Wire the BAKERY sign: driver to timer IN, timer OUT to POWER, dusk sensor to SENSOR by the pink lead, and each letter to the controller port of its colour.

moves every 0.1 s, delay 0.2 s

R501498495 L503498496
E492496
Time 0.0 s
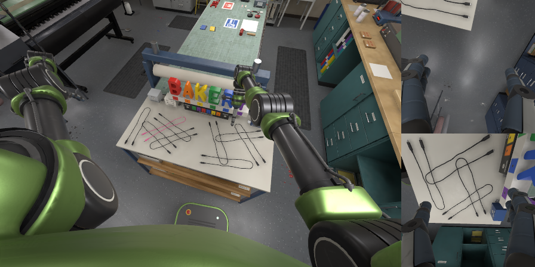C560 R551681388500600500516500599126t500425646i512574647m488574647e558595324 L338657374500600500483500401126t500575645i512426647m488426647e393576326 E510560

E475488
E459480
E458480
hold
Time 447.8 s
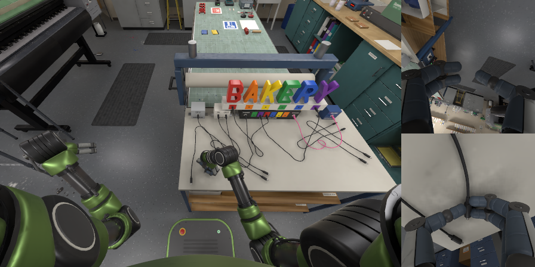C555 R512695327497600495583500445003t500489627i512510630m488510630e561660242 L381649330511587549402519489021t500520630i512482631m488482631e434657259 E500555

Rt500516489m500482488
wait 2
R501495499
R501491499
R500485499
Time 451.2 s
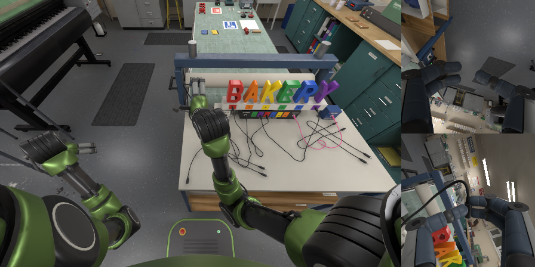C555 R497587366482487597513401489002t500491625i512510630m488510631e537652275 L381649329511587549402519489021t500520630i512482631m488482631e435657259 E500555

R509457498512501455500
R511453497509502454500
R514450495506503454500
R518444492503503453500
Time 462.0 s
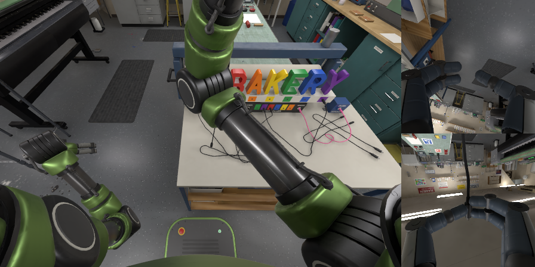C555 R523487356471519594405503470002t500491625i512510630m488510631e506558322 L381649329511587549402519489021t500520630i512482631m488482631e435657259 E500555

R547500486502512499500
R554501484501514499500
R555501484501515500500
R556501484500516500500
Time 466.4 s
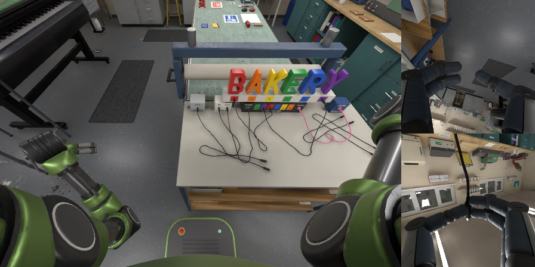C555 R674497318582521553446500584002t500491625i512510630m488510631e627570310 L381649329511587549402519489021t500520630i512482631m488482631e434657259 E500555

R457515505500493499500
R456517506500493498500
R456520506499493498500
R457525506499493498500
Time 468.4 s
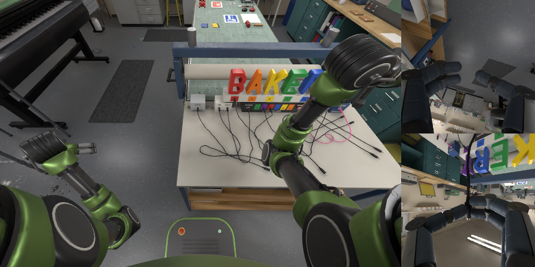C555 R618569349551551570415515551002t500491625i512510630m488510631e575627314 L381649329511587549402519489021t500520630i512482631m488482631e434657259 E500555

R476572524480482508500
R477572530479484509500
R477572534479486509500
R477572536478487510500
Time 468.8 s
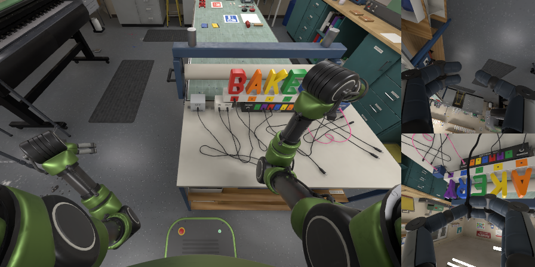C555 R610593356533568565406517530002t500491625i512510630m488510631e571639303 L381649329511587549402519489021t500520630i512482631m488482631e434657259 E500555

R479568534479489510500
R485549524484492507500
R492528512
hold
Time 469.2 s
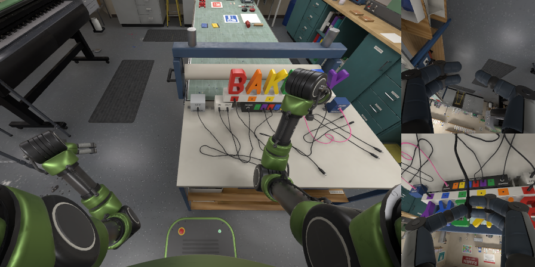C555 R602615367517585550402512514002t500491625i512510630m488510631e568643297 L381649329511587549402519489021t500520630i512482631m488482631e434657259 E500555

hold
R500499499
hold
hold
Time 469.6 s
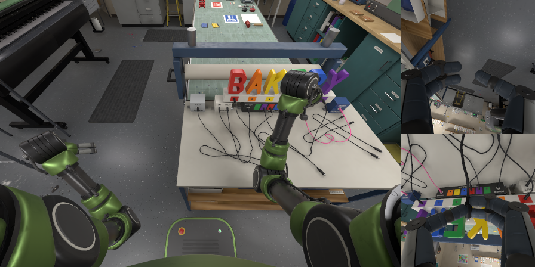C555 R601620369515588546401511511002t500491625i512510630m488510631e568644296 L381649329511587549402519489021t500520630i512482631m488482631e434657259 E500555

hold
R500499500
R499498500
hold
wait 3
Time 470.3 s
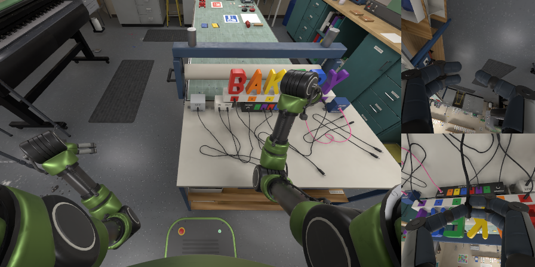C555 R600620369515588546401511511002t500491625i512510630m488510631e567644297 L381649329511587549402519489021t500520630i512482631m488482631e434657259 E500555

R494522510496499502500
R487545521491498503500
R482565531485496505500
R480572535481495506500
R481573536479494507500
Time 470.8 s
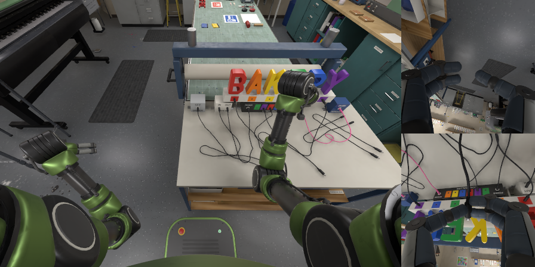C555 R599622370514589544401510510002t500491625i512510630m488510631e567644296 L381649329511587549402519489021t500520630i512482631m488482631e434657259 E500555

R482573537477493507500
R484571539477493507500
R487568541478493507500
R490557538483495506500
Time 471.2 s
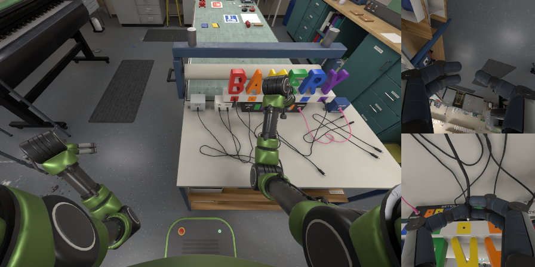C555 R592648383505597523400505502002t500491625i512510630m488510631e565642299 L381649329511587549402519489021t500520630i512482631m488482631e434657259 E500555

R494543531488496504500
R497525520
R499511510497499501500
R500503503
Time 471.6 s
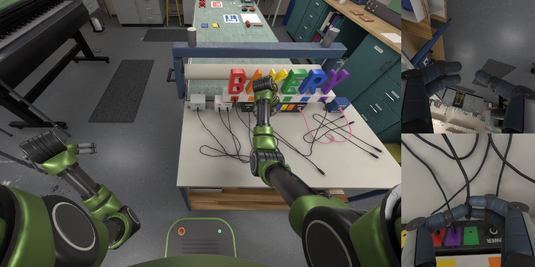C555 R588668394498600501400498495002t500491625i512510630m488510631e565634309 L381649329511587549402519489021t500520630i512482631m488482631e434657259 E500555

hold
hold
hold
R501499508503498500500
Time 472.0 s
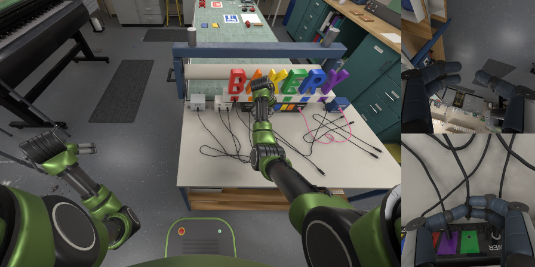C555 R588671397497600498400497494002t500491625i512510630m488510631e565631312 L381649329511587549402519489021t500520630i512482631m488482631e434657259 E500555

R501500517506497500500
R501500523507496500500
R501500523507497500500
R500500520
R500499515
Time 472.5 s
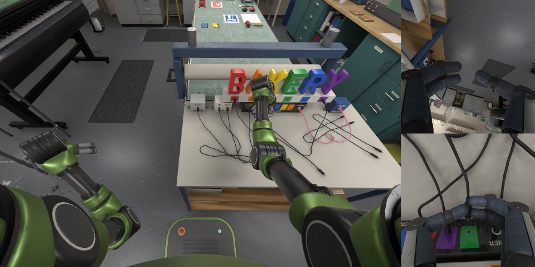C555 R588671401497600502400497492002t500491625i512510630m488510631e565629314 L381649329511587549402519489021t500520630i512482631m488482631e434657259 E500555

R500498512
R500499509
R501498508
R500498507
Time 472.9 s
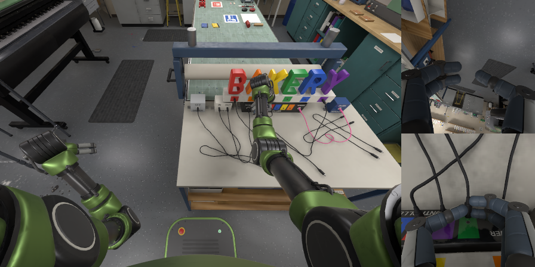C555 R588671407497600506401498490002t500491625i512510630m488510631e565626316 L381649329511587549402519489021t500520630i512482631m488482631e434657259 E500555

R500498507
R500497508
R500497507
hold
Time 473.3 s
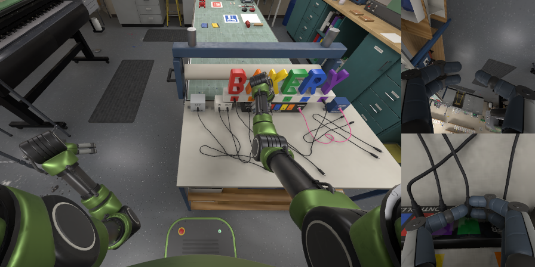C555 R588671410497600505401498490002t500491625i512510630m488510631e565623319 L381649329511587549402519489021t500520630i512482631m488482631e434657259 E500555

hold
hold
hold
hold
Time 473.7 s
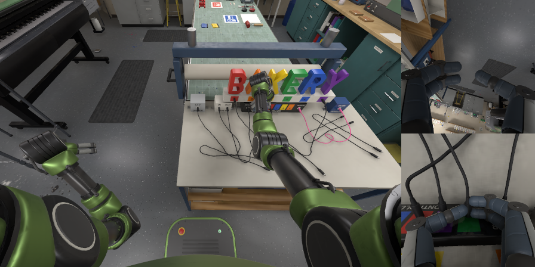C555 R588671411497600506401498490002t500491625i512510630m488510631e565622320 L381649329511587549402519489021t500520630i512482631m488482631e434657259 E500555

R500498500
R500499499i500484489m500482488
Rt500511493i500489493m500487492
Rt500501500i500499498m500498497
R500499499t500493504i500506500m500506499
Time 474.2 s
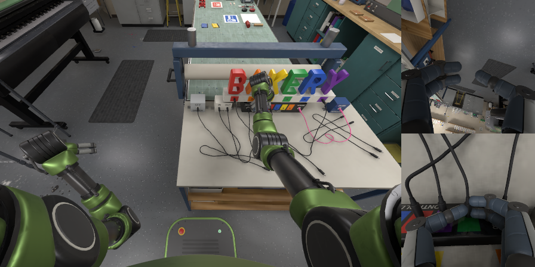C555 R588671411497600506401498490002t500491625i512510630m488510631e565622320 L381649329511587549402519489021t500520630i512482631m488482631e434657259 E500555

Rt500491504i500507500m500507499
Rt500490504i500507500m500507500
Rt500494502i500504500m500504500
Rt500499500i500501500m500501500
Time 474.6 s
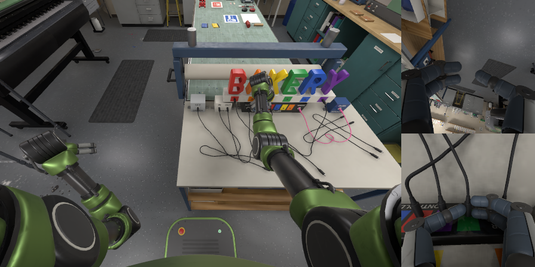C555 R588671411497600506401498490010t500486628i512514630m488514630e565622320 L381649329511587549402519489021t500520630i512482631m488482631e434657259 E500555

Rt500501500
hold
Rt500501500
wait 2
R501488494
R503478487
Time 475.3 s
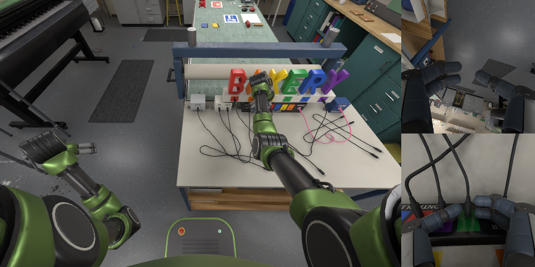C555 R588671411497600506401498490018t500482630i512517630m488517630e565623319 L381649329511587549402519489021t500520630i512482631m488482631e434657259 E500555

R510471470504502502500
R519470451507504503500
R528473435510506504500
R534476426511506504500
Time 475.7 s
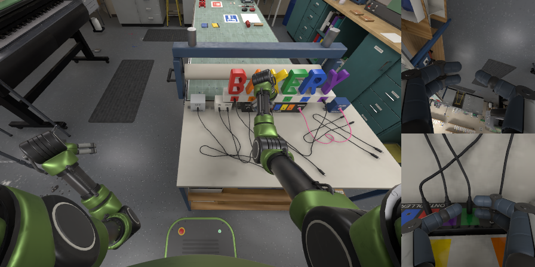C556 R590665406497600508400497491018t500482630i512517630m488517630e566625317 L381649329511587548402519489021t500520630i512482631m488482631e435657259 E500555

R537479422512507505500
R538482421512507505500
R538483421512507505500
R538485421512507505500
